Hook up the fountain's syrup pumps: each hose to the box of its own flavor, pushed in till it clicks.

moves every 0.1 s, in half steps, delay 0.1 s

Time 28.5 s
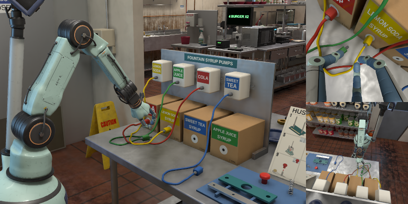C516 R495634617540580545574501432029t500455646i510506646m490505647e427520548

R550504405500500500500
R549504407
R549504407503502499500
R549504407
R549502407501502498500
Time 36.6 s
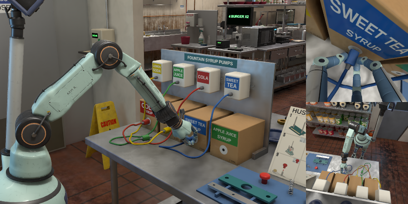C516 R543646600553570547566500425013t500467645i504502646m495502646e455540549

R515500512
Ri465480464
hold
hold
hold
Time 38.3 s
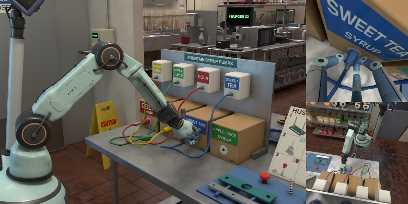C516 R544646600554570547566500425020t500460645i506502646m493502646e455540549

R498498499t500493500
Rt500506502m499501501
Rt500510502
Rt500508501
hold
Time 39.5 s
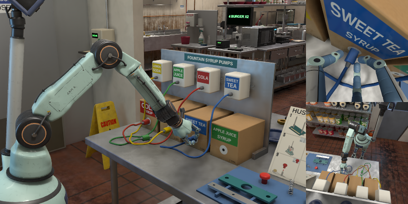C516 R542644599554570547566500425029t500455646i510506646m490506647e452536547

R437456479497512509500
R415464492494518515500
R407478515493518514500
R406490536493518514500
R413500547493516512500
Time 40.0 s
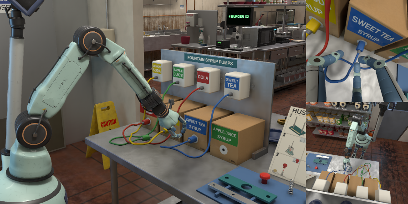C516 R523634597552577538556503417029t500455646i510506646m490506647e435524546

R426504550493512506500
R428508552495510502500
R422510557498510499500
R416512561501510498500
R415516558499510497500
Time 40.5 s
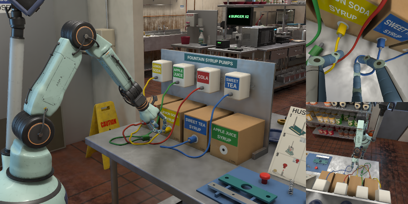C516 R501635612553580529546501411029t500455646i510506646m490506647e427521553

R422520550499508496500
R430520540501506496500
R441518532501506496500
R453516523501504496500
R465514519501502496500
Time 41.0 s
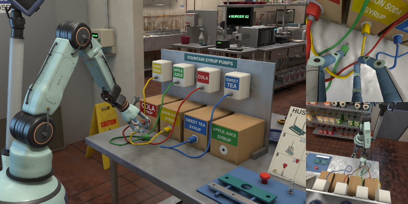C516 R482640623558577525540500408029t500455646i510506646m490506647e422523561

R479508511
R488506504
hold
hold
hold
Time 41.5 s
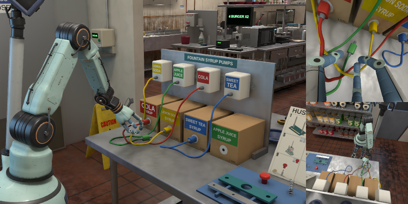C516 R478642625559577525539500408029t500455646i510506646m490506647e421524563

R509506503
R518518509
R529534515500498500500
R534544517500496500500
R527546512
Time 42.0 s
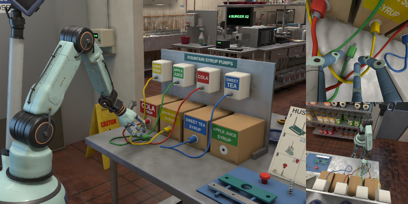C516 R484649628559577526540500409029t500455646i510506646m490506647e426529568

R516542508
R509530503
R504518501
R500510500
hold
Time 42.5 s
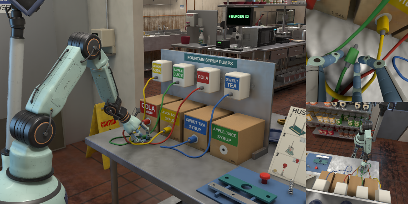C516 R486656629559577526541500409029t500455646i510506646m490506647e430534573

R500500500
Rm498500500
hold
Rm497500500
Rt500505500i496498500m504498500
Rm504498500
Ri496498500
Rt500505500i496497500m504498500
Rt500505500i496497500m504498500
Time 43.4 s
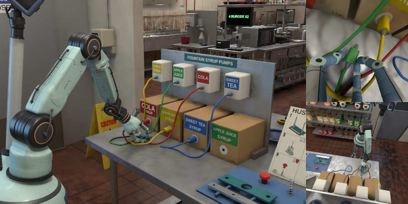C516 R486656629559577526541500409022t500460646i507504647m493504647e430534573

Ri497498500
Rt500505500i497499499
Rt500506499i490495494m510495494
R500498500t500518494i476487481m524487481
R499490497t500529487i465481466m534481466
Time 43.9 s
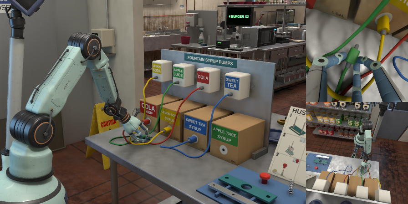C516 R486656629559577526541500409016t500464647i506503647m494503647e430534572

R498478495t500532485i464480462m536480463
R499458491i464480463
R504444482
R523444460501500503500i464480464
R544452439501498504500t500530487
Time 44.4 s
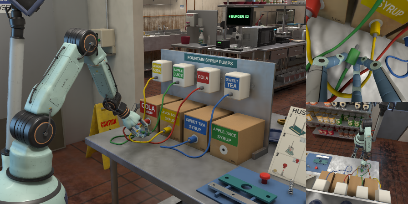C516 R487646626559577526541500409013t500467645i505502646m495502646e426526564

R558460430
R564464425501500503500
R564470423501500503500
R567476422499500502500
R569484421499500502500
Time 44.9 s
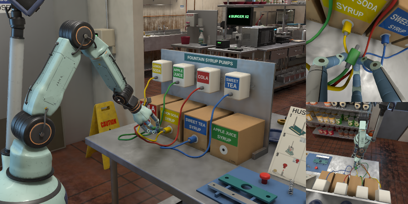C516 R503636606556578528542502409013t500466646i504502646m495502646e428521549

R571490422499500502500
R571498424497498503500
R568504425497498503500
R563506432
R559508438499498502500
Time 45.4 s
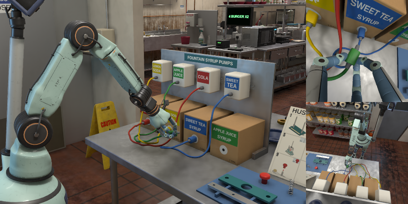C516 R522635585554580527543502410013t500466646i504502646m495502646e435522542

R561508437500496500500
R569510429501494498500
R572510426501494498500
R572510424501494498500
R573512435501490498500
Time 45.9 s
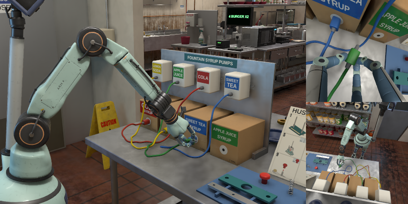C516 R540638567552580530547502412013t500467645i504502646m495502646e447529536

R576518449501486496500
R574524474501484496500
R566526499502482494500
R553526513502482494500
R543522518502486494500
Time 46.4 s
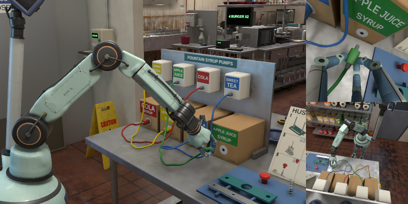C516 R559643559550578538560501420013t500467645i504502646m495502646e461542531

R531514515501490496500
R519510511501492498500
R509506505501496498500
hold
R500500500
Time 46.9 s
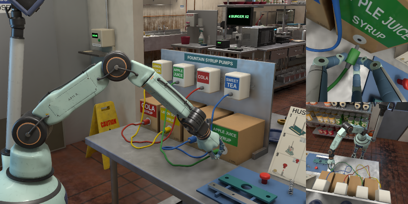C516 R565647562549576542565500424013t500467645i504502646m495502646e465547531

hold
hold
R505500504499498502500
R509500510497496501500
R512500513497496501500
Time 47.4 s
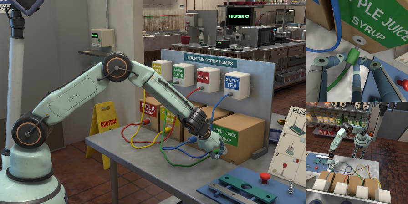C516 R566647563548577542567500425013t500467645i504502646m495502646e466548532

R514500514499496502500
R515498512
R513500511
R512500513
R514498514
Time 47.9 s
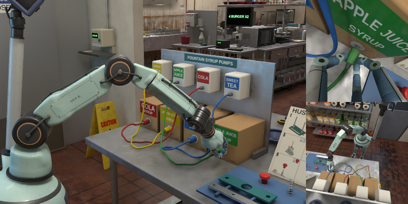C516 R569647566546578543568500427013t500467645i504502646m495502646e468552533

R517498513
R519500513
R517500513
R515500512m536481464
hold
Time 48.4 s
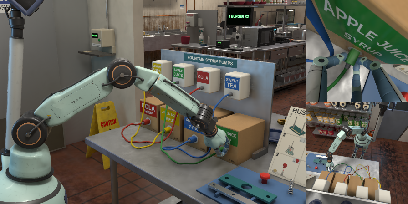C516 R572647568546578543568500427013t500466646i503501646m494501646e469555534

hold
hold
R505500504
R500500500
R498500499
R497500497
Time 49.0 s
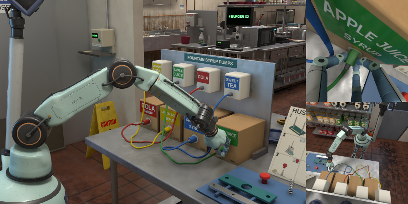C516 R572647568546578543568500427013t500466646i503502646m494501646e469554534

R497500497
hold
hold
Rt500489500i496498495m506499495
Rt500478499i507504501m496505501
Rt500478499
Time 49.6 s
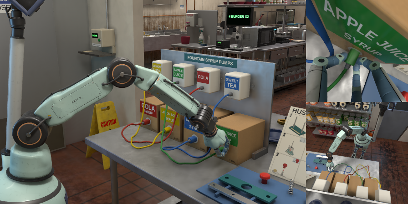C516 R572647568546578543568500426016t500462646i504501646m494501646e469553534

Rm497504501
Rt500502500m498502500
Rt500509502i501501500
Rt500510502
hold
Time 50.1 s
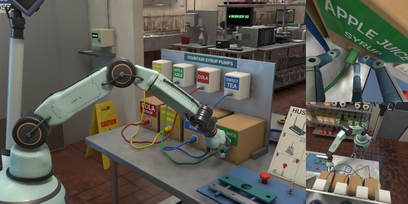C516 R571647568546578543568500427032t500451646i510505647m490506646e469553534

hold
hold
hold
R495494496t500505500i525515500m475514500
R491484490t500499500i529517500m471517500
R483472481t500499500
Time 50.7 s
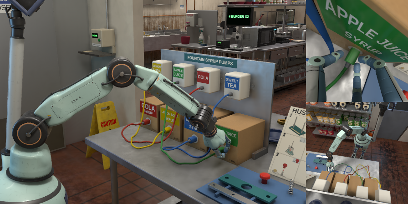C516 R571646567546578543568500427042t500457647i519511647m481511647e468552533

R475462474499500502500i516509499
R465454468499502502500
R457454465499504502500i503501500
R457458465499504504500
R460466468499504504500i499500500
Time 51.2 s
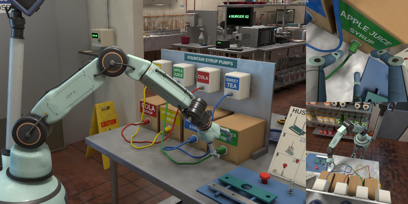C516 R562635559547578542566500425075t500455647i540523647m461523647e459539530

R468474476499504502500i499500500
R475480480499504502500
R483486487
R492492493
R497496497
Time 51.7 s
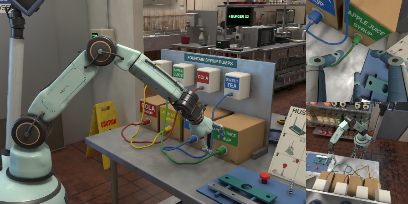C516 R555629554547579540564501423075t500455647i540523647m461523646e453533528

hold
hold
hold
hold
hold
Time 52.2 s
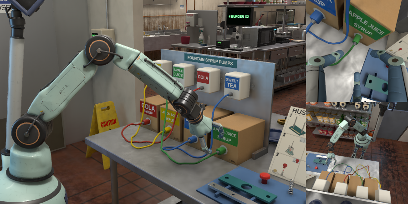C516 R555628553546579540564501423075t500455647i540523647m461523646e453533528

hold
hold
hold
hold
hold
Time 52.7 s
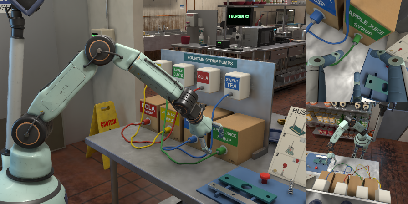C516 R555628553546579540564501423075t500455647i540523647m461523646e453533528

done
